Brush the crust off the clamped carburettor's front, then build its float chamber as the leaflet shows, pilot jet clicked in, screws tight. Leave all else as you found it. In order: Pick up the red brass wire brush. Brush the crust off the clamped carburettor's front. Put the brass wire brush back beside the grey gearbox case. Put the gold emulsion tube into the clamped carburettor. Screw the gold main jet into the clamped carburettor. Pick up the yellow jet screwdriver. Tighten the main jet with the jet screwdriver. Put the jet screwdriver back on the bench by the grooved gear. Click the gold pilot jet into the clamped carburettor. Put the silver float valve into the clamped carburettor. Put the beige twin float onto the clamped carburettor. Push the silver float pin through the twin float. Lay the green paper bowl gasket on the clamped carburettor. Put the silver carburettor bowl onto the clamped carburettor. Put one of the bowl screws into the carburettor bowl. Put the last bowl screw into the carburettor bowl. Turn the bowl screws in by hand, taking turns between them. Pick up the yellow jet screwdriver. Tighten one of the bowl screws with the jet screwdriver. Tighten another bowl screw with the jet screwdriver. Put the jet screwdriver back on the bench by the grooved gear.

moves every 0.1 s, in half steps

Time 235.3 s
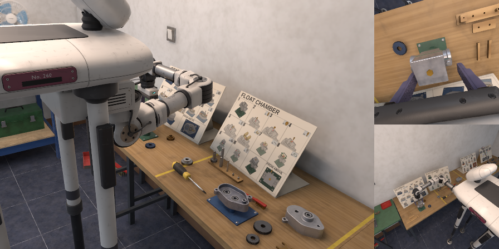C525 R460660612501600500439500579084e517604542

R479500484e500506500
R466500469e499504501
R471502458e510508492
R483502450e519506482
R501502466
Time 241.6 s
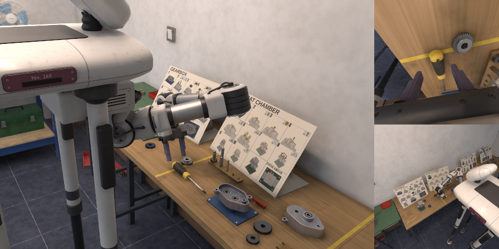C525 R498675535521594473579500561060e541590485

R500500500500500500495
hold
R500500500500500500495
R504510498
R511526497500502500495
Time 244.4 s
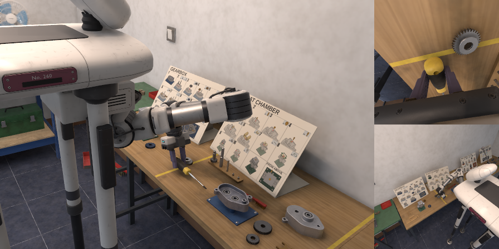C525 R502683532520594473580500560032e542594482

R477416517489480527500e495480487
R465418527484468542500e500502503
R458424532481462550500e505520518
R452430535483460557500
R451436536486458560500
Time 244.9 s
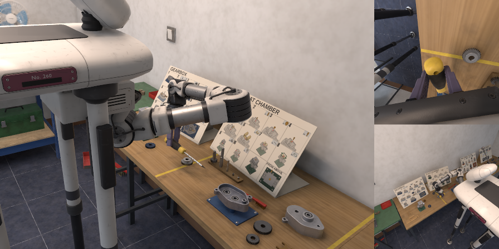C525 R492661539491592463552536578032e542594483

R451440536489458563500e505530539
R451444536493460564500e499522545
R452448538496462564500e499528545
R452452538498464565500e498526547
R452456538502466566500e498542547
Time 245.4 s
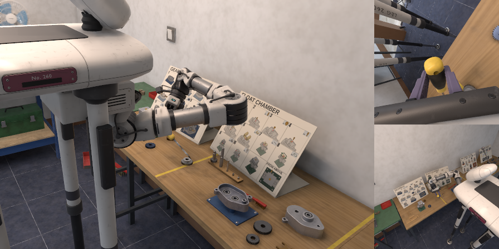C525 R480648549458576451497553585032e542601494

R452460538505470566500e497560548
R452466538509472568500e495580547
R454470539510474569500
R455474538515478570500
R455478538515480570500
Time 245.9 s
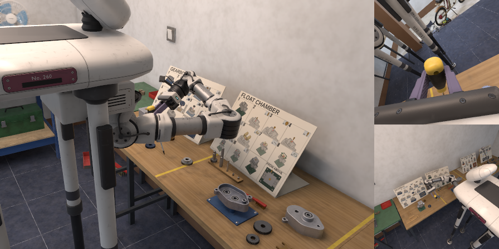C525 R468639558432548444451528583032e540620506

R459486536516484569500
R462498533516486563500
R474520522512492540500
R486536512505498518500e486538506
R497530503
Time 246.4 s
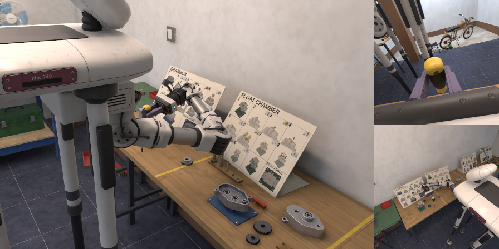C525 R462642564423527442439499580032e534640513

R500514500
hold
hold
hold
R500502500500500500509
R500506500
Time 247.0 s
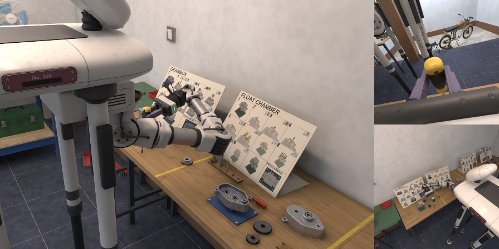C525 R462644564423527442440499580032e534641513

R500510500
R500512500
R500512500
R500512500
R500500500
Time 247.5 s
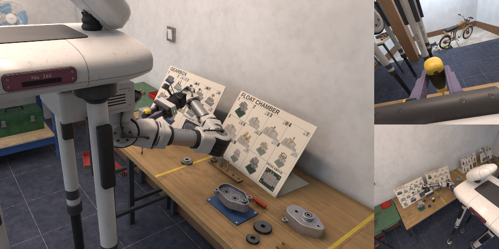C525 R462646564423527442440499580033e534642512

hold
hold
hold
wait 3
R500502500507500490500
R501506501516500477500
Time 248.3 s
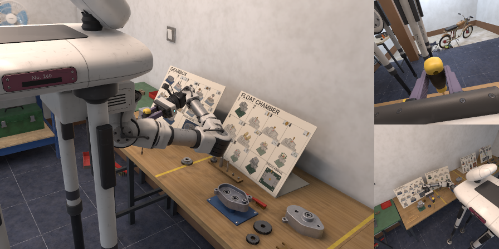C525 R462646564423529443440500580033e534641512

R501508501524500468500
R501510501525500466500
R503510503525500466500
R503510503525500466500
R503508503528500466500
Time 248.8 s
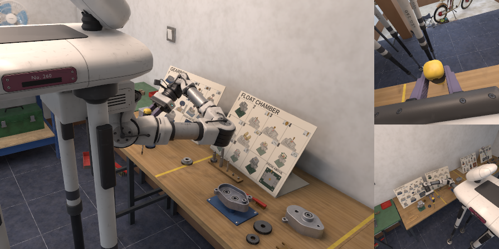C525 R462648565436560452440500580032e537630512

R503506503527500468509
R504506501525500466500
R504506504525500466500
R504504504525500466500
R504504504527502468509
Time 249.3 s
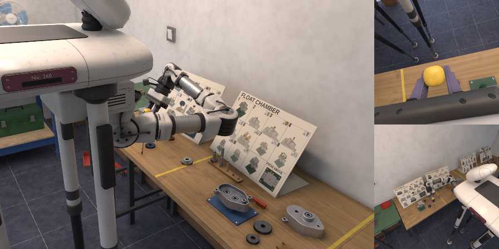C525 R463649565456583467439500580032e538619511

R506504503525500466500
R506504503525500466500
R504504504525500466500
R504504504525500466500
R504502504519500476500
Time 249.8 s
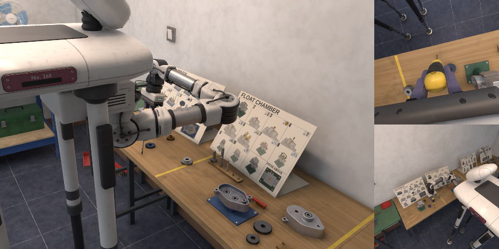C525 R464650566485598489440500580032e538607511

hold
R501502501503500497500
hold
R500500500500500500500
R500500500500500500490
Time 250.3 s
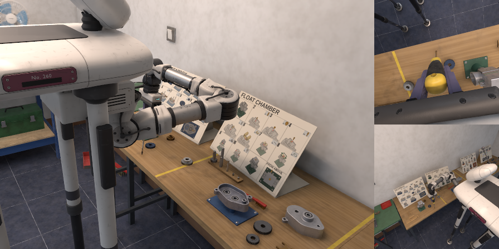C525 R465650566490599493440500580032e538605512

hold
R500500500500500500500
hold
hold
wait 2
R499472501
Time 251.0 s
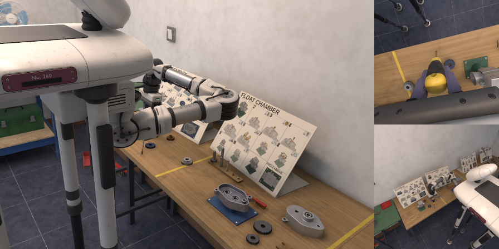C525 R465650566490599493440500580031e538605511

R499442507
R494408524499504499500
R488394543498506496500
R483386560498508493500
R482390570498510493500
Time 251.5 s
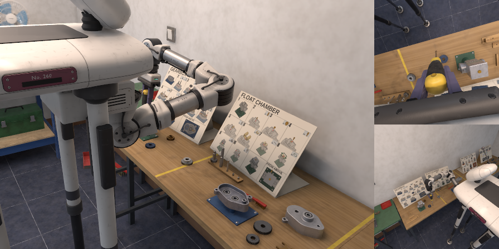C525 R463629574492599492443502582031e532592519

R480396579498512493500
R477406587498514493500
R475420599498516490500
R474436609499516489500
R472462617499516486500
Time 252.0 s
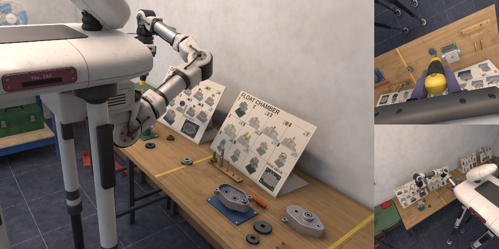C525 R457606597498600490453508588031e512577536

R471490622499518486500
R473530613499518489500
R479562594501516490500
R493572556
R501562520
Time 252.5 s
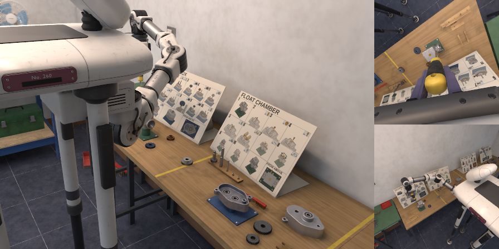C525 R451611621505599488466513593031e492579553

R506538500501500499500
R503516497
hold
hold
hold
R503502500
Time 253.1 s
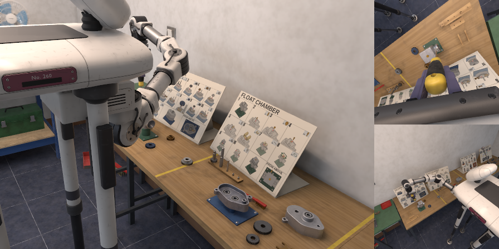C525 R452618621506599489466512593031e494581553

R504506498500498500500
R506510497
R504510496
R503510497500498500500
R500508500
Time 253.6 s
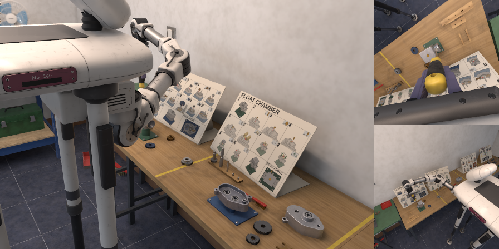C525 R453620621506599489465512593031e495582552

R499508501
R500500500
hold
hold
hold
